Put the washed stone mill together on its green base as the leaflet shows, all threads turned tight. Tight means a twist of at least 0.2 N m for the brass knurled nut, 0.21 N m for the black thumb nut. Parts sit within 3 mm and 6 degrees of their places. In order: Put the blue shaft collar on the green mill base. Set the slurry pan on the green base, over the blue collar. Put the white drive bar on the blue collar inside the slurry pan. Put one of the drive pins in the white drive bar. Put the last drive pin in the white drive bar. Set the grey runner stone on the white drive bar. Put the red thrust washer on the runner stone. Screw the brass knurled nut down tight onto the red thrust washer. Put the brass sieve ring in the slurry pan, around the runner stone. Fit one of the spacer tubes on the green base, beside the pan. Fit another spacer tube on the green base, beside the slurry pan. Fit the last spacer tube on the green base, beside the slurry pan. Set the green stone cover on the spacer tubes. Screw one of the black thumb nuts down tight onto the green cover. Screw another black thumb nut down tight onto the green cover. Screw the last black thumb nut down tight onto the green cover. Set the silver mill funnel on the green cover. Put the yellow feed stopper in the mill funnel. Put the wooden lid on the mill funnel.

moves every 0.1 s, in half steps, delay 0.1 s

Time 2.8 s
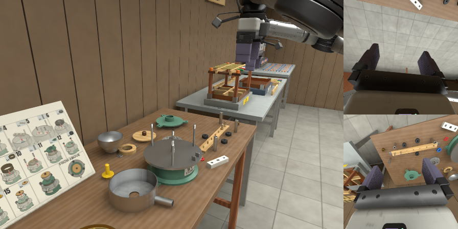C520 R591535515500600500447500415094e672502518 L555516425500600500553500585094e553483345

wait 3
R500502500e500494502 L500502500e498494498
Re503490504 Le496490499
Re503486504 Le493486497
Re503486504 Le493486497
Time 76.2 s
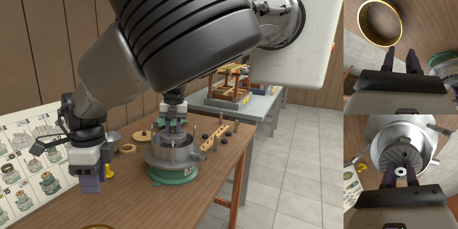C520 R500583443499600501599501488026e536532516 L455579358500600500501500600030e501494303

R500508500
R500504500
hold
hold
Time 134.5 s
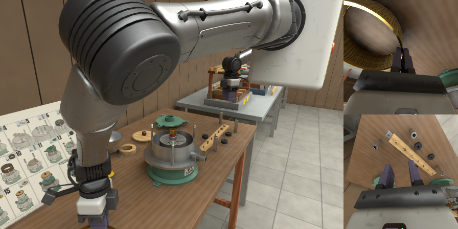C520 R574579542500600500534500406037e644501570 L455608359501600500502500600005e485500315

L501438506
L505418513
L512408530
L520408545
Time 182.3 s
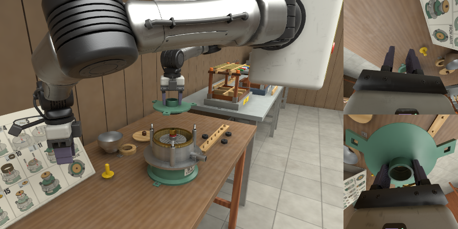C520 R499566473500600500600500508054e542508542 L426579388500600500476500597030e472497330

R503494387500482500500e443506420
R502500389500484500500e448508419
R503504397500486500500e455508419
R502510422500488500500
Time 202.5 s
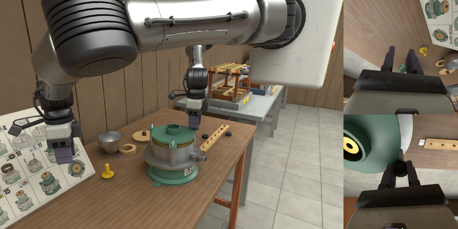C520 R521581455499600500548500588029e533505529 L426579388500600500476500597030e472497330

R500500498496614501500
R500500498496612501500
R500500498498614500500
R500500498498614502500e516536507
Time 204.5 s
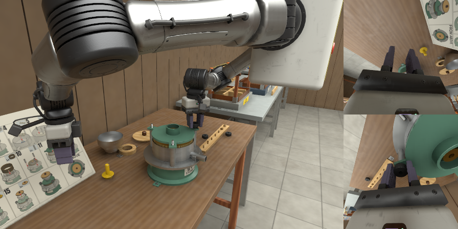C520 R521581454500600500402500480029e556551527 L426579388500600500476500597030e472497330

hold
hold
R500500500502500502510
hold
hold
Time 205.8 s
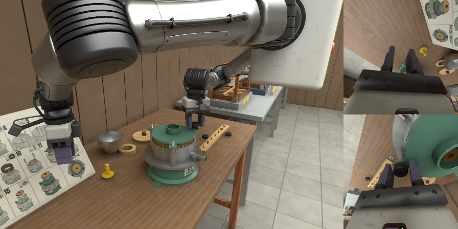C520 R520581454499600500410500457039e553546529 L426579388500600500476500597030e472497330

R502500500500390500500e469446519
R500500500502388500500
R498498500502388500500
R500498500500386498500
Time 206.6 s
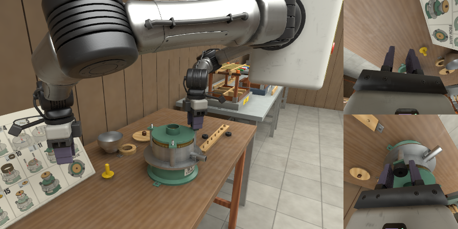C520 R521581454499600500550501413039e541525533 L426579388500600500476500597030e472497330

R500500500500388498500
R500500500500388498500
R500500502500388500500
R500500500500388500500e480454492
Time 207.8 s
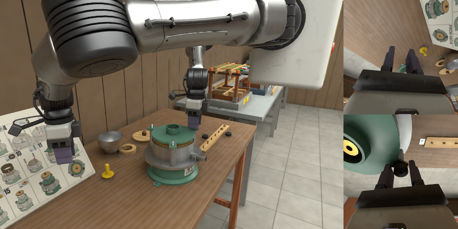C520 R521581454499600500513500599039e530499527 L426579388500600500476500597030e472497330

R500498500502386500500
R500498500500390500500
R500500500500406498500
R500500500502426500461
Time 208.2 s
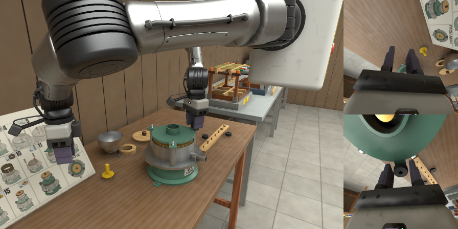C520 R521581455499600500436499577039e528491523 L426579388500600500476500597030e472497330

R500500500500456500500
hold
R500500500500498500500
hold
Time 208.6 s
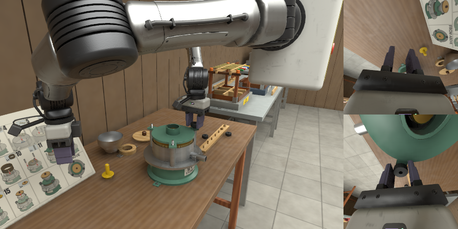C520 R521581454499600500418500557029e527490522 L426579388500600500476500597030e472497330

hold
R500500500500504500500
R500500500500524500500
R500500500500552500500
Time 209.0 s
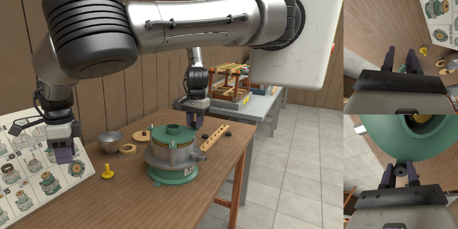C520 R521581454500600500422499563029e528490523 L426579388500600500476500597030e472497330

R500500500500580500500
R500500500500600500500
R500500500500610500500
R500500500498614500500
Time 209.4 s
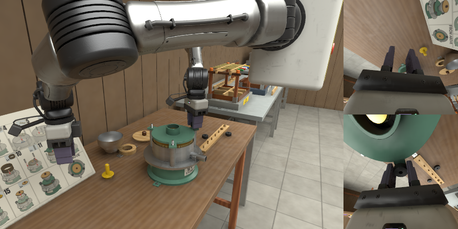C520 R521581454500600500480499598029e530497526 L426579388500600500476500597030e472497330

R500500500498614502500
R500500500500612502500
R498500500498612500500
R498500500498614502500e515536511
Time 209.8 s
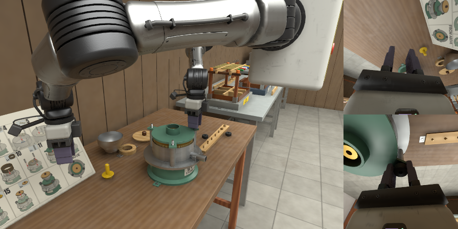C520 R521581454500600500559500580029e533505529 L426579388500600500476500597030e472497330

R500500500500612502500
R500500500498612502500
R500500500498612502500
R500500500500612502500
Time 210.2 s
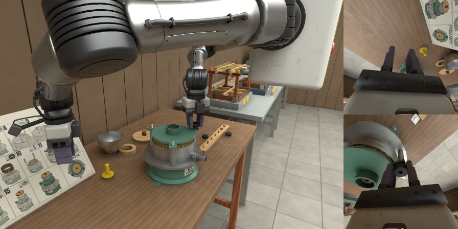C520 R521581454500600500599500510029e536514532 L426579388500600500476500597030e472497330

R500500500500614502500e518538507
R500500500498614502500
R500500500500614502500
R500500500500612502500
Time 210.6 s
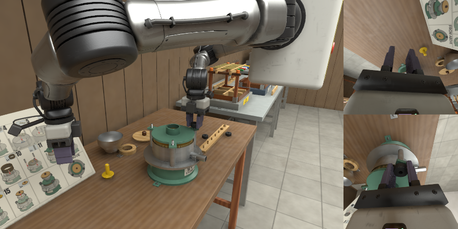C520 R521581454500600500574500433029e540523533 L426579388500600500476500597030e472497330

R500500500500612502500
R500500500500612502500e520542498
R500500500500614502500
R500500500500614502500
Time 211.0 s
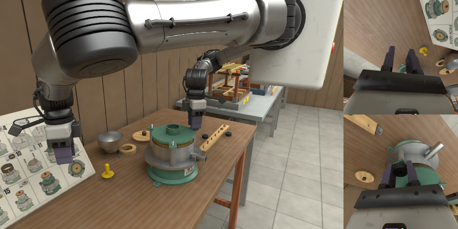C520 R521582454500600500500500400029e545533532 L426579388500600500476500597030e472497330

R500500500500612502500
R500500500500612502500e526544486
R500500500500612502500
R500500500500610502500
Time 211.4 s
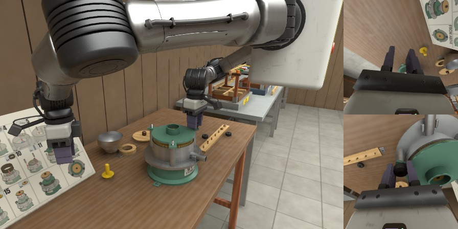C520 R521582455500600500426500433029e552543530 L426579388500600500476500597030e472497330

R500500500500596502500
R500500500500574502500e517530484
R500500500500544502500
hold
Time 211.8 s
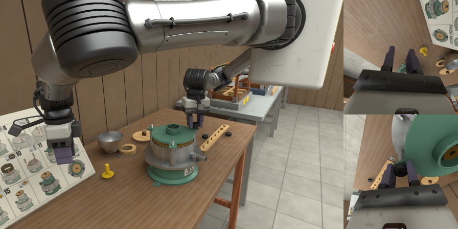C520 R521582455500600500402500482029e556550527 L426579388500600500476500597030e472497330

hold
R500500500502500502510
hold
hold
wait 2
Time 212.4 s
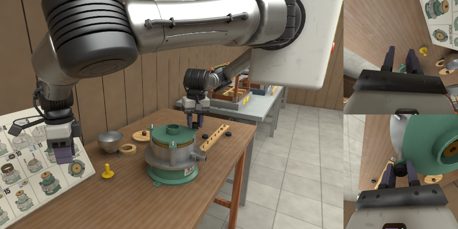C520 R521582455500600500401500483034e556550527 L426579388500600500476500597030e472497330

hold
R500500500500496500500
R500500498500476500500
R500500500500448500500
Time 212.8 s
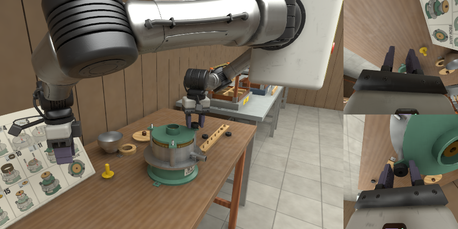C520 R521582454499600500402500480039e555549527 L426579388500600500476500597030e472497330

R498500500500420500500
R498500500500398500500e470450521
R500500500500390500500
R500498500502388500500
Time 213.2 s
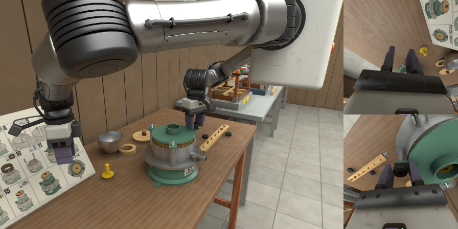C520 R520582454499600500433500426039e550540531 L426579388500600500476500597030e472497330

R500498500502388498500
R500500500500388498500e473448510
R500500500500388500500
R500500500500388500500
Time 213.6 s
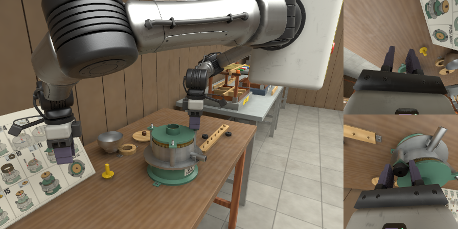C520 R520582454499600500510500400039e544530533 L426579388500600500476500597030e472497330

R500500500502388498500
R500498500502388500500
R500498500500388500500
R500500500500386500500e476450495
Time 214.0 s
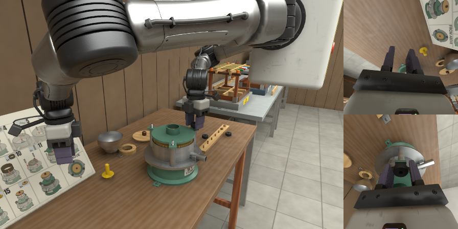C520 R521582454499600501580501440039e539521533 L426579388500600500476500597030e472497330

R500500500500386500500
R500500500502388500500
R500500500502388498500
R500500500500388500500
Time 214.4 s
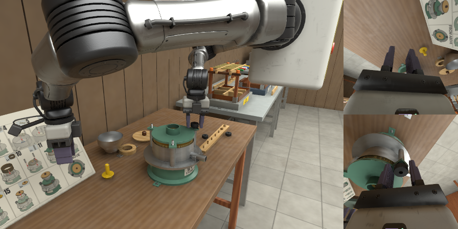C520 R521582454499600501598501519039e535511531 L426579388500600500476500597030e472497330

R500498502500388500500
R500500500502388500500
R500500500502388500500
R500500500500388500500
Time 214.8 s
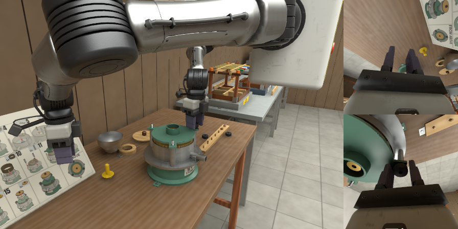C520 R521582454499600501552500586039e532503528 L426579388500600500476500597030e472497330

R500498500500386500500
R500500500500386498500e486460480
R500500500502388498500
R500500500500390500500
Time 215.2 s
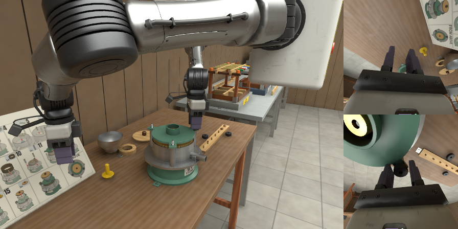C520 R521582454500600500471500596039e529494525 L426579388500600500476500597030e472497330

R500498500500406500500
R500500500500426500461
R500500500500456500500
R500500500
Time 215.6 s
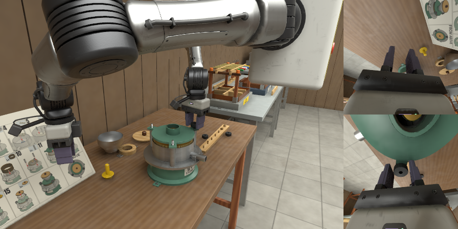C520 R521582454499600500420499560039e527490522 L426579388500600500476500597030e472497330

hold
hold
hold
R500500500500504500500
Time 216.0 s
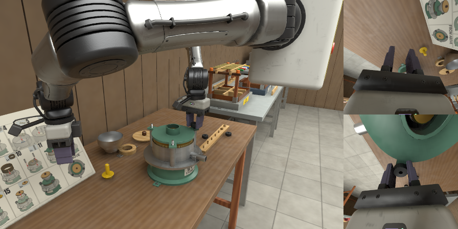C520 R521582454500600500418500557029e527490522 L426579388500600500476500597030e472497330

R500500500500524500500
R500500500500552500500
R500500500500580500500
R500500500500600500500
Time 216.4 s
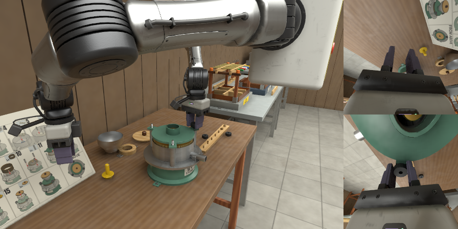C520 R521582454500600500436500577029e528493524 L426579388500600500476500597030e472497330

R500500500500610500500e509528514
R500500500500614500500
R500500500498614502500
R500500500498612502500
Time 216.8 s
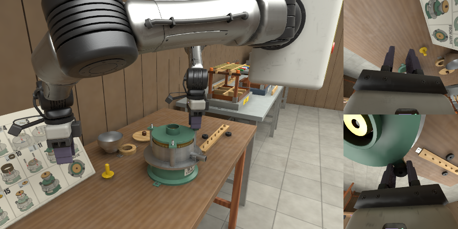C520 R521582454500600500512500599029e531500527 L426579388500600500476500597030e472497330

R500500500498612500500
R500500500498614500500
R500500500498614502500
R500500500498612502500e514534509
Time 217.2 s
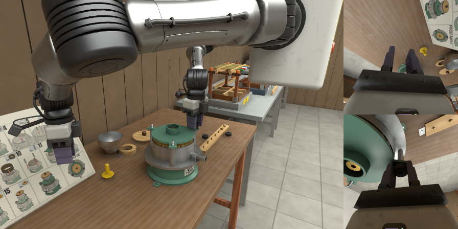C520 R521582454500600501582500558029e534509530 L426579388500600500476500597030e472497330

R500500500498612502500
R500500500498612502500
R500500500498612502500
R500500500498614502500
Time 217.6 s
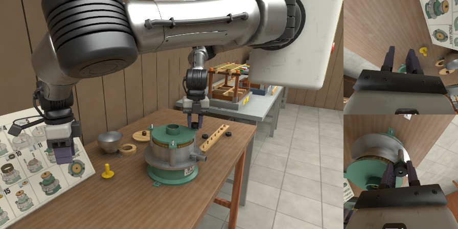C520 R521582454500600500598500479029e538518532 L426579388500600500476500597030e472497330

R500500500500614502500
R500500500500612502500
R500500500500612502500e520540500
R500500500500612502500
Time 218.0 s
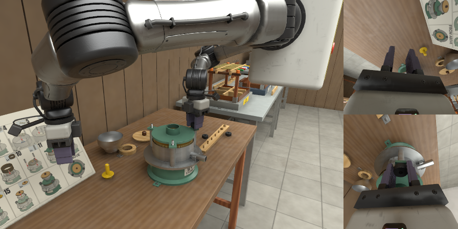C520 R521582454500600500550500413029e543527533 L426579388500600500476500597030e472497330

R500500500500612502500
R500500500500614502500
R500500500500614502500e523544491
R500500500500612502500
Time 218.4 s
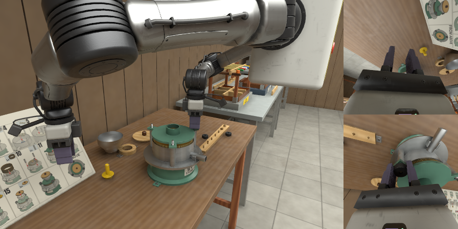C520 R521582454500600500469500405029e548538532 L426579388500600500476500597030e472497330

R500500500500612502500
R500500500500610502500
R500500500500596502500
R500500500500576502500e517528484
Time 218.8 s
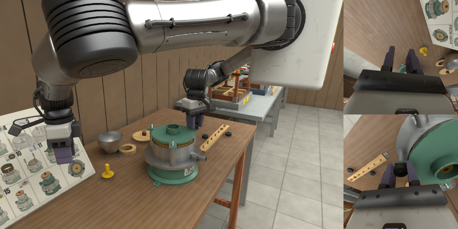C520 R521582455500600500410500457029e555548528 L426579388500600500476500597030e472497330

R500500500502544502500
hold
hold
R500500500500500500510
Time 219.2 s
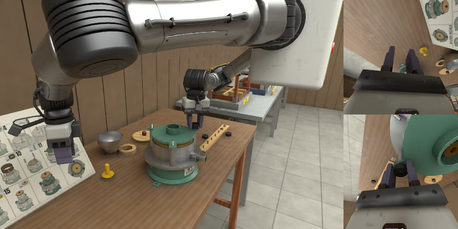C520 R521582455500600500401500483029e556550527 L426579388500600500476500597030e472497330

hold
hold
hold
hold
hold
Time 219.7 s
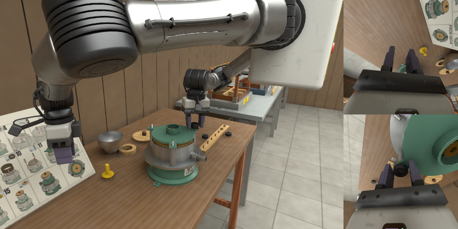C520 R521582455500600500401500483039e556550527 L426579388500600500476500597030e472497330

R500500500500496502500
R500500500500474502500
R500500500502448500500
R498498500502420500500
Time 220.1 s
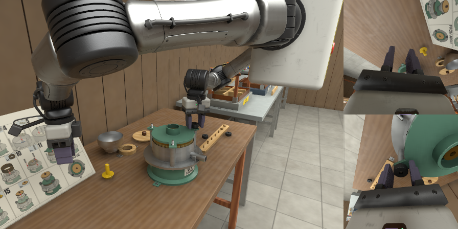C520 R521582454499600500407499464039e554547528 L426579388500600500476500597030e472497330

R498498500500398500500
R500500500500390498500e469448517
R500500500502386498500
R500500500502386500500
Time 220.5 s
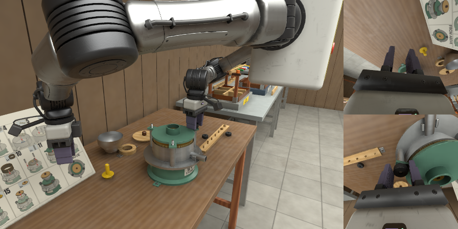C520 R521582454500600501460500408039e548537531 L426579388500600500476500597030e472497330

R500500500500386500500
R500500500500386498500e475450507
R500498500500386500500
R500498500500388500500
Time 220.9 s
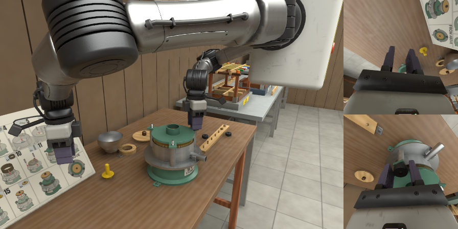C520 R520582454499600500551501414039e542527533 L426579388500600500476500597030e472497330

R500500500502388500500
R500500500502386500500e475450497
R500500500500386498500
R500498500500386498500
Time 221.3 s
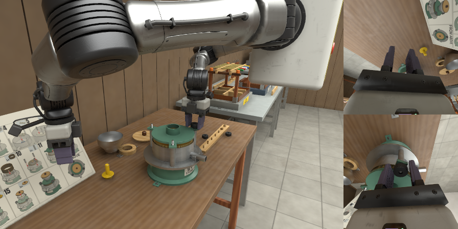C520 R521582454499600500595501470039e538517532 L426579388500600500476500597030e472497330

R500500500500386500500
R500500500500386500500
R500500500502386500500e481456488
R500498500502386500500
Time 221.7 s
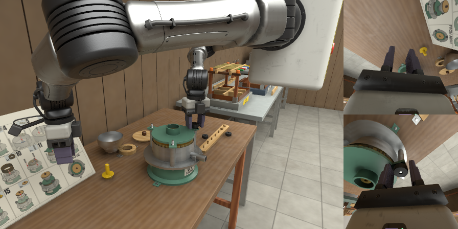C520 R521582455499600500585500552039e534508530 L426579388500600500476500597030e472497330

R500500500500386500500
R500500500500386500500
R500500500500388500500
R500498500500404500500
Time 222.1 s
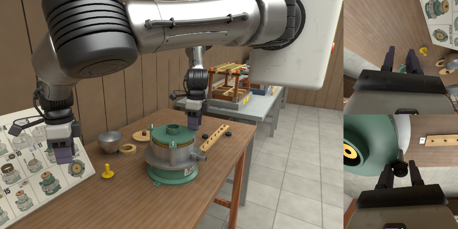C520 R521582454499600500518500598039e531500527 L426579388500600500476500597030e472497330

R500500500502426500461e489470486
R500500500502458500500
R500500500500484500500
hold
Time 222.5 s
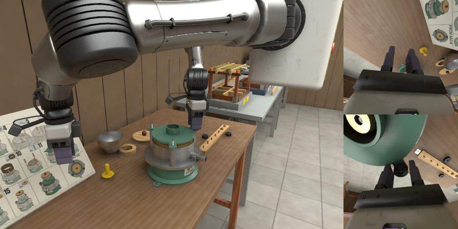C520 R521582454499600500482499598032e529496525 L426579388500600500476500597030e472497330

hold
hold
R500500500500504500500
R500500500500526500500
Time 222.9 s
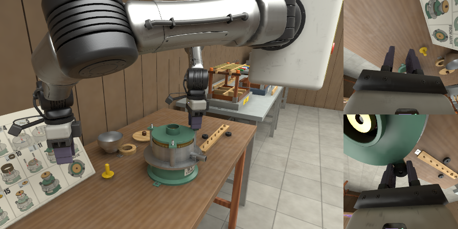C520 R521582454499600500483500599029e529496525 L426579388500600500476500597030e472497330

R500500500500552500500
R500500500500580500500
R500500500498600500500
R500500500498610500500
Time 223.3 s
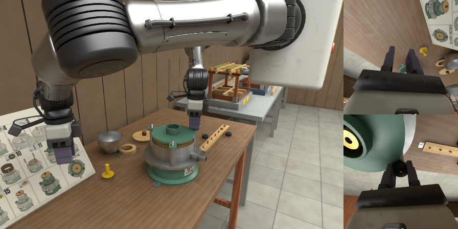C520 R521582454499600501537500593029e531502528 L426579388500600500476500597030e472497330

R500500500498612500500
R500500500498612500500e515534511
R500500500498614502500
R500500500498612502500
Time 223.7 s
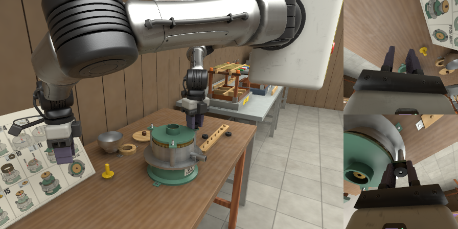C520 R521582454500600501594500535029e534510530 L426579388500600500476500597030e472497330

R500500500498612502500
R500500500498612502500
R500500500498612502500
R500500500498612502500e519540504
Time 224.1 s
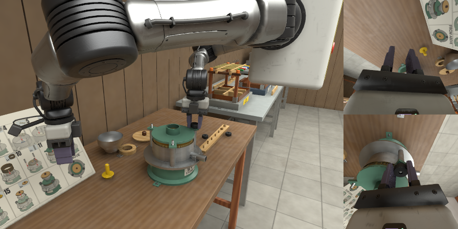C520 R521582455501600501589500454029e539520532 L426579388500600500476500597030e472497330

R500500500498612502500
R500500500501612504500
R500500500501610504500
R500500500500596502500
